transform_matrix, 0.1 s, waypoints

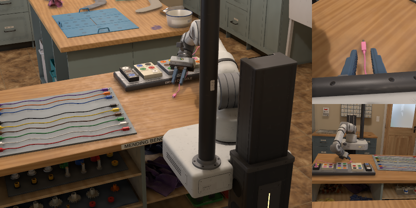R 642 -52 55, -61 52 -60, 65 76 0, 26. Base. Camera -1238 728 937, 85 -30 -44, -35 -94 -2
matrix: -0.452 0.655 -0.605 0.642 0.397 0.756 0.521 -0.052 0.798 -0.005 -0.602 0.055; gripper: 0.026
base: 0.000 0.000 0.000

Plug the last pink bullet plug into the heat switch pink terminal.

matrix: -0.458 0.657 -0.599 0.619 0.407 0.754 0.516 -0.033 0.791 -0.007 -0.612 0.027
